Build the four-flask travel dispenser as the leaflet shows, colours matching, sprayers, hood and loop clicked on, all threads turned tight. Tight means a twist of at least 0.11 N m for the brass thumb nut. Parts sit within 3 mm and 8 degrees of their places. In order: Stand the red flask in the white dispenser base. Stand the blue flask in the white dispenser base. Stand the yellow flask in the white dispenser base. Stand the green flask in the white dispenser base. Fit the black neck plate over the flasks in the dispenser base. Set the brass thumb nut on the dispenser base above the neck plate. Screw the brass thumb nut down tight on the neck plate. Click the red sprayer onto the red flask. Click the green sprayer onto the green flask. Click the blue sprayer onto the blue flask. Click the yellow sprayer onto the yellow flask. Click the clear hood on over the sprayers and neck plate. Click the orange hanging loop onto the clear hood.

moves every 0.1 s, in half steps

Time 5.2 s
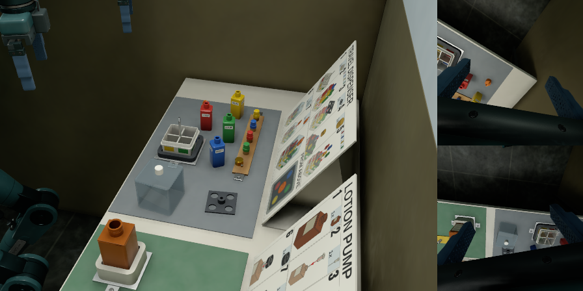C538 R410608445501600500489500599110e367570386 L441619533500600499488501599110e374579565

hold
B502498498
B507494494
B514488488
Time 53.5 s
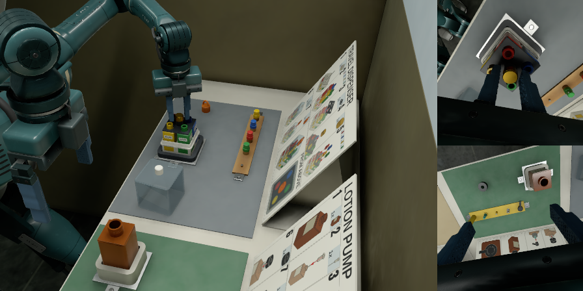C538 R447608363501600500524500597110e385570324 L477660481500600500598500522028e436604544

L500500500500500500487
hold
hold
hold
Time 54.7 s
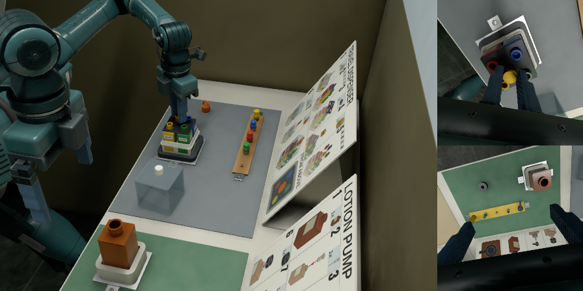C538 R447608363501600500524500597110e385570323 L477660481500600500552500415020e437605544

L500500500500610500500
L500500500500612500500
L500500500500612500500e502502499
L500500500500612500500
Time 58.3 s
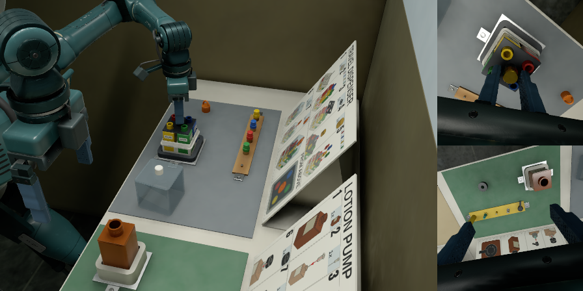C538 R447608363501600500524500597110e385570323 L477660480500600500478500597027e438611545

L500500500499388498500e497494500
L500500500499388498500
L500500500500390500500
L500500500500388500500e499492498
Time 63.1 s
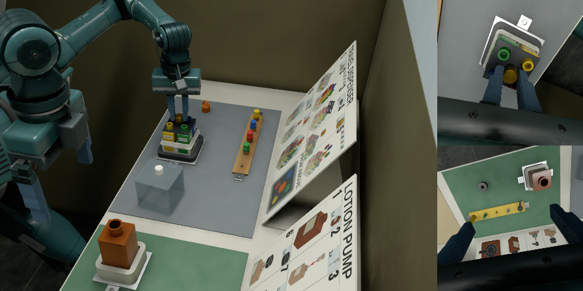C538 R447608363501600500524500597110e385570323 L477660480500600500401500513020e438609545

L500500500500612500500
L500500500500612500500e500502500
L500500500500612500500
L499500498500612500500
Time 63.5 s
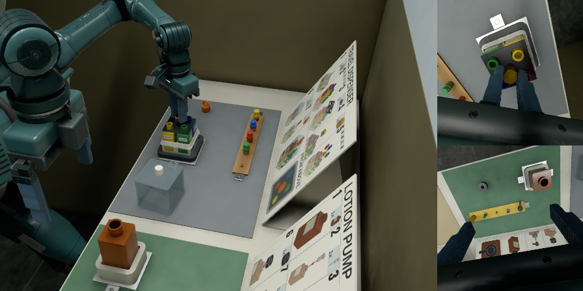C538 R447608363501600500524500597110e385570323 L477660481500600500442500582020e438610545

L500500500500612500500
L500500500500612500500e500500500
L500500500500612500500
L499500498500612500500
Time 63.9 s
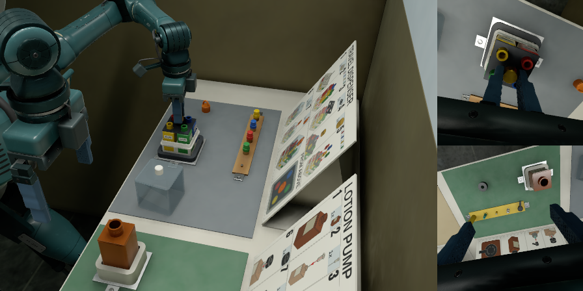C538 R447608363501600500524500597110e385570323 L477660481501600500520500598020e438611545

L500500500500610500500
L500500500500604500500e500502500
L500500500500566500500
L499500498500526500500
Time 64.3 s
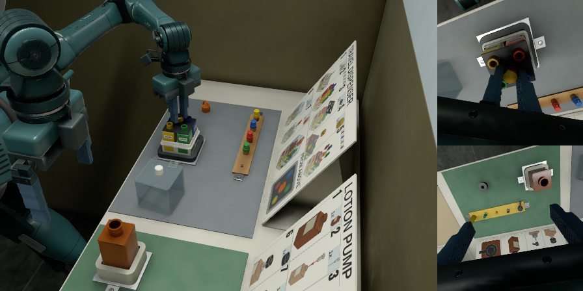C538 R447608363501600500524500597110e385570323 L477660481500600500572500569020e438612545

hold
hold
L500500500500500500510
L500500500500500500508
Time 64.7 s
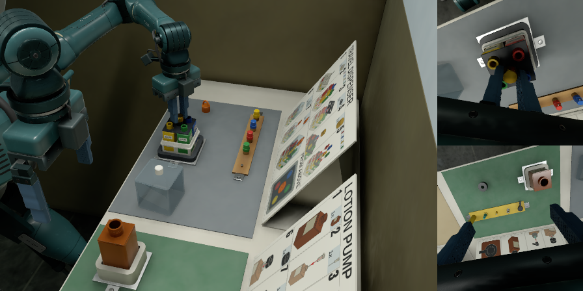C538 R447608363501600500524500597110e385570323 L477660480501600500573500569024e438612545

hold
hold
L500500500500492500500
L500500500500454500500
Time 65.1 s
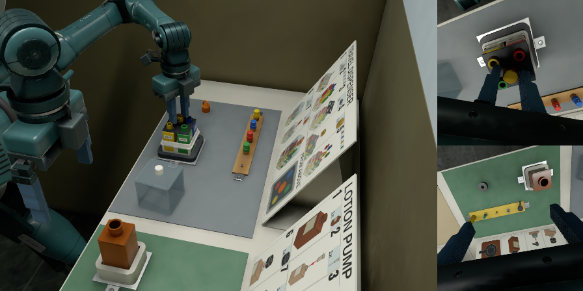C538 R447608363501600500524500597110e385570323 L477660480501600500568500573028e438612545

L500500500500412500500
L500500500500392500500e499492498
L500500500500390500500
L500500500500388500500
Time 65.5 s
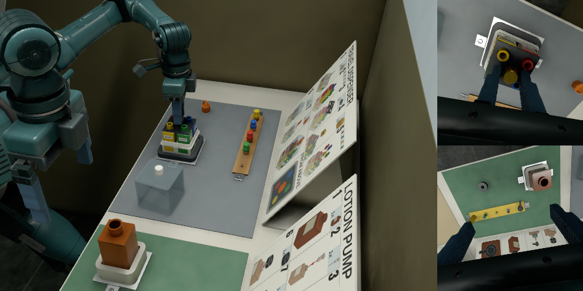C538 R447608363501600500524500597110e385570324 L477660480500600500498500600028e438611545

L500500500498388501500
L500500500497388500500e496492501
L500500500499388498500
L500500500500388500500
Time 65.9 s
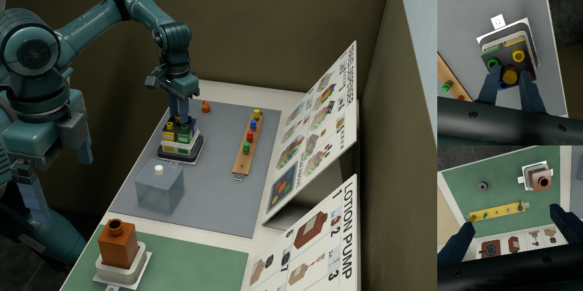C538 R447608363501600500524500597110e385570323 L477660480501600500425501566028e438610545

L500500500500390500500
L500500500500390500500e499492498
L500500500500388500500
L500500500500388500500
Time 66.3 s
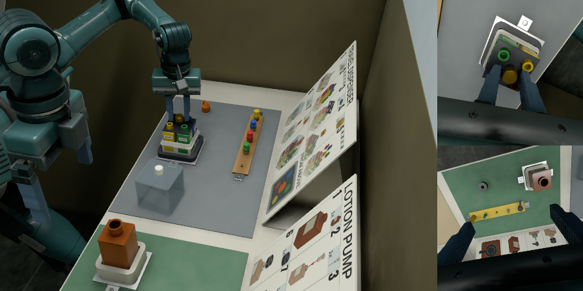C538 R447608363501600500524500597110e385570323 L477660480500600500400500491028e438609545

L500500500500388500500
L500500500500388500500e497492500
L500500500500388500500
L500500500499390498500
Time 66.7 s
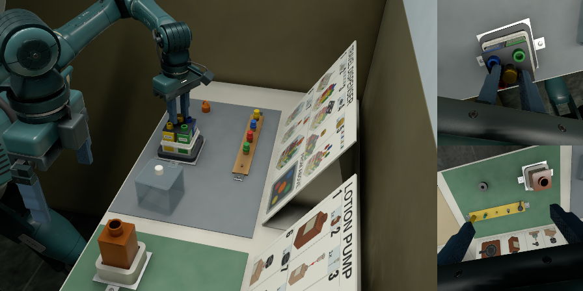C538 R447608363501600500524500597110e385570323 L477660480500600500439500421028e438608545

L500500500499388498500e496494501
L500500500500388500500
L500500500500388500500
L500500500500388500500e499492498
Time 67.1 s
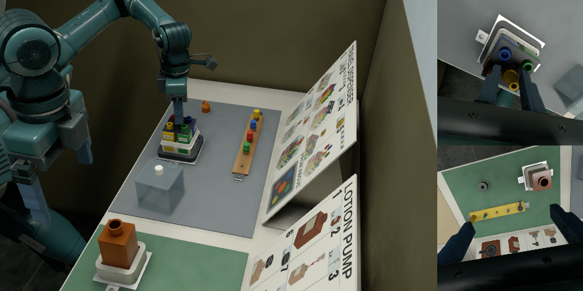C538 R447608363501600500524500597110e385570323 L477660480501600500516500401028e437607545

L500500500500388500500
L500500500500388500500
L500500500500390500500e499492498
L500500500500388500500
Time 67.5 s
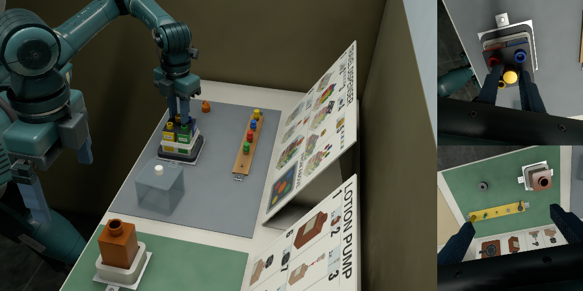C538 R447608363501600500524500597110e385570323 L477660481501600500583500444028e437606545

L500500500500388500500
L500500500500388500500e496488498
L500500500500394500500
L500498500500434500500
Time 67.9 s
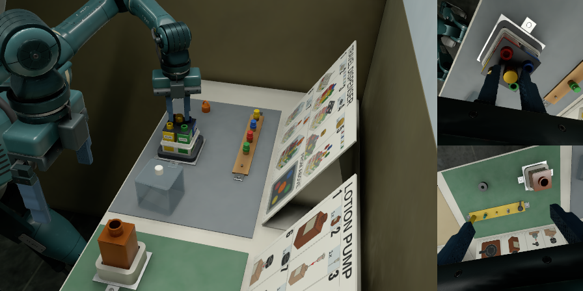C538 R447608363501600500524500597110e385570323 L477660480500600500598500518028e436603544

hold
hold
L500500500500500500482
hold
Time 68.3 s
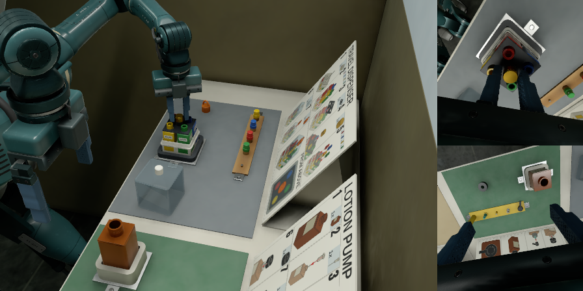C538 R447608363501600500524500597110e385570323 L477660481500600500597500522021e436603544

hold
hold
L500500500500508500500
L500500500500544500500
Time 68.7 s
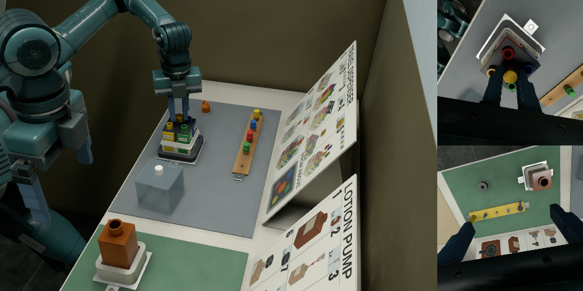C538 R447608363501600500524500597110e385570324 L477660481500600500599500517020e436603544

L500500500500586500500
L500500500500606500500e501506502
L500500500500610500500
L500500500500610500500
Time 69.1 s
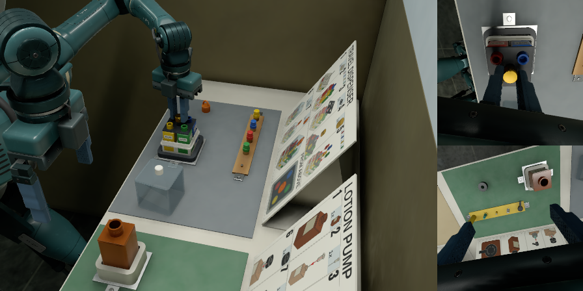C538 R447608363501600500524500597110e385570323 L477660481500600500583500444020e437605544

L500500500500610500500e501506502
L500500500500610500500
L500500500500610500500
L500500500500610500500e500504500
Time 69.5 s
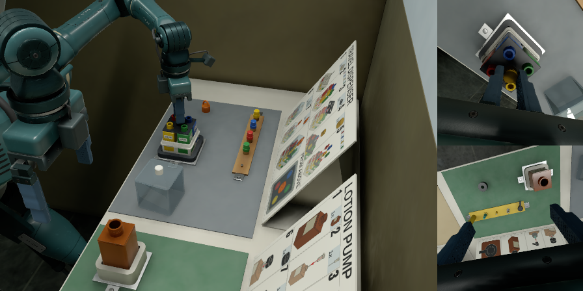C538 R447608363501600500524500597110e385570323 L477660481500600500517500401020e437607545

L500500500500608500500
L500500500500610500500
L500500500500610500500
L500500500500610500500e502500499
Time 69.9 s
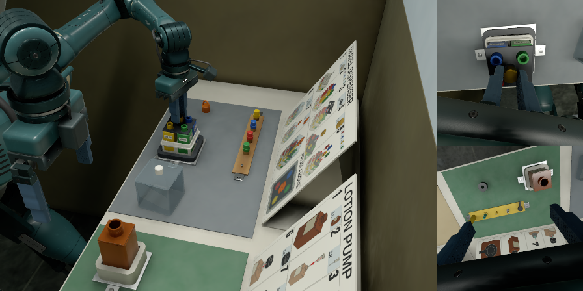C538 R447608363501600500524500597110e385570324 L477660481500600500440500420020e437608545

L502500499500610500500
L500500497500610500500
L500500500500610500500
L500502500500610500500e500502500
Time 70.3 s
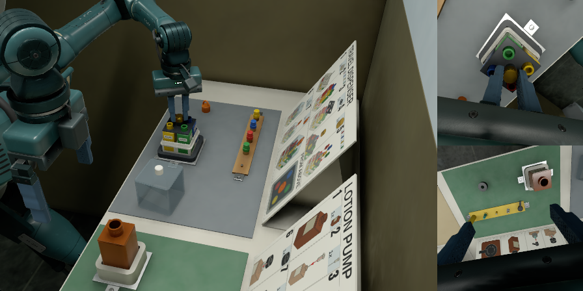C538 R447608363501600500524500597110e385570323 L477660481500600500401500487020e438609545

L500502500500608500500
L499500498500610500500
L500500500500610500500
L500502500500610500500e500502500
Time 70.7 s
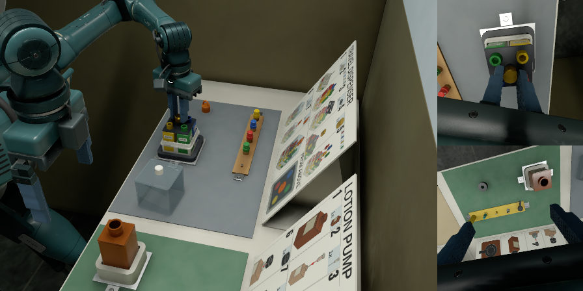C538 R447608363501600500524500597110e385570323 L477660481500600500422500563020e438610545

L500502500500606500500
L499500498500594500500
L499500498500578500500
L500500500500570500500
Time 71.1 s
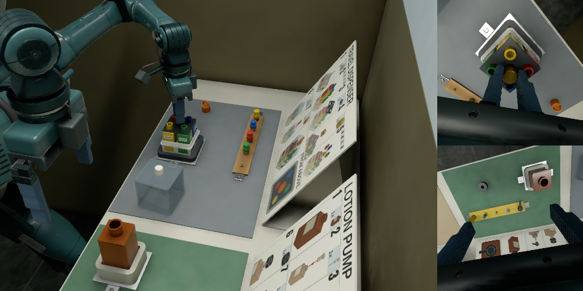C538 R447608363501600500524500597110e385570324 L477660480500600500476500597020e438611545

L500500500500568500500
L502500499500568500500e500498500
L500500500500566500500
L500500500500542500500
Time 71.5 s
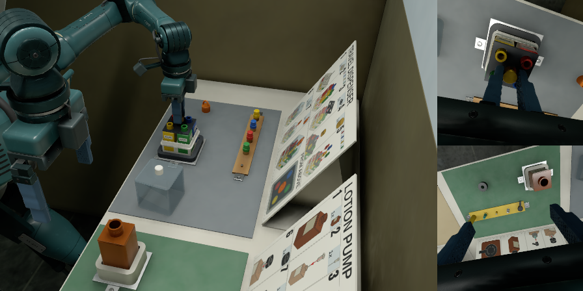C538 R447608363501600500524500597110e385570324 L477660481500600500521500598020e438611545

L500500500500518500500
hold
hold
L499500498500502500510
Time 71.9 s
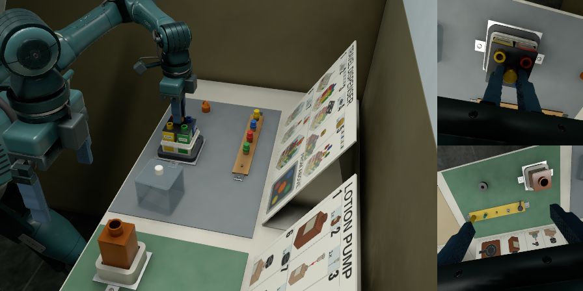C538 R447608363501600500524500597110e385570324 L477660481500600500524500597020e438611545

L499500498500500500508
L500500500500500500500
hold
L501496502
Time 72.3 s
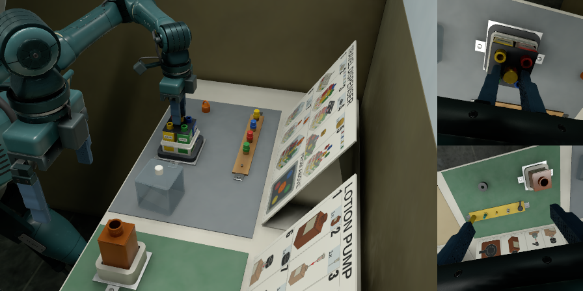C538 R447608363501600500524500597110e385570324 L477660480500600500525500597028e438611545

L503478500500498500500
L506458501500492500500
L517460502500480500500
L529474504500468500500
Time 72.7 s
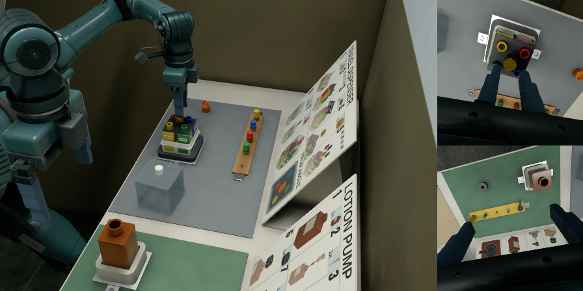C538 R446608363501600500524500597110e385570324 L479653481500600499515500599028e439609544

L536494506500460500500
L536506506500460500500e509490489
L534514506500460500500
L531512506500460500500
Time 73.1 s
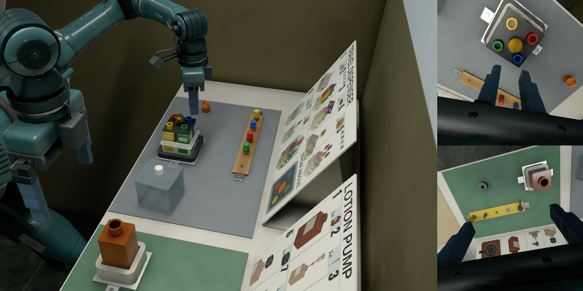C538 R447608363501600500524500597110e385570324 L486654482500600500485500599028e441608542

L528514505500460500500
L528512505500460500500
L527512504502462499500
L527512504502462499500
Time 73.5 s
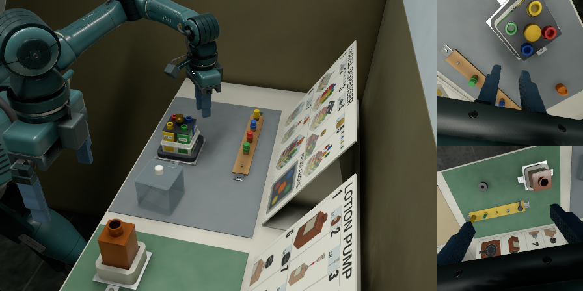C538 R447608363501600500524500597110e385570323 L492657483500600500457500590028e443608540

L527512504499460498500
L525512505499460498500
L524512504500460500500e508494491
L525510502500460500500
